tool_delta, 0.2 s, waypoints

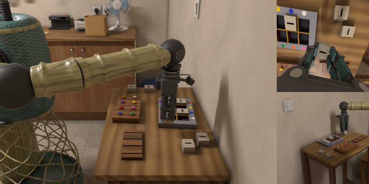R 109 473 779, 0 100 0, -22 0 -97, 34. Camera 571, 0 45 89, 100 0 0

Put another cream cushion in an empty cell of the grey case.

R499443500500500493496
